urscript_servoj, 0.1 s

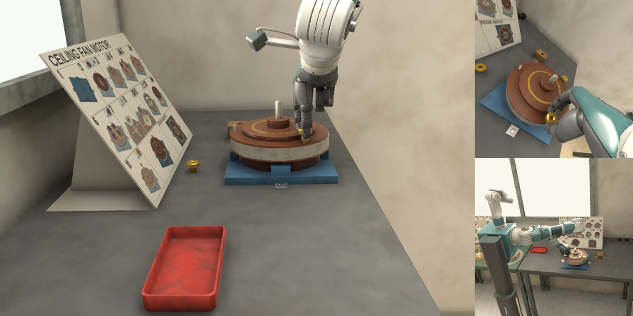R joints 91 63 -125 123 -126 95 -23, 382 -325 102, 0 0 -100, 2 -100 0, 17, tips 15 30 124, 24 62 125, 6 63 125, -10 42 56, -22 42 51. Torso joints 769. Base. Camera 457 462 332, 6 -94 -34, -100 -5 -4
servoj([1.5798, 1.1016, -2.1876, 2.1430, -2.1980, 1.6586, -0.3937])
rq_move(210)
set_thumb([0.015, 0.030, 0.124])
set_index([0.024, 0.062, 0.125])
set_middle([0.006, 0.063, 0.125])
set_ring([-0.010, 0.042, 0.056])
set_little([-0.022, 0.042, 0.051])
set_torso([0.769])
set_base([0.000, 0.000, 0.0000])

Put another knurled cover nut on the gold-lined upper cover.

servoj([1.5796, 1.1026, -2.1881, 2.1428, -2.1978, 1.6583, -0.3947])
rq_move(204)
set_thumb([0.015, 0.029, 0.125])
set_index([0.024, 0.064, 0.125])
set_middle([0.005, 0.064, 0.125])
set_ring([-0.011, 0.043, 0.056])
set_little([-0.022, 0.042, 0.052])
set_base([0.000, 0.000, -0.0003])
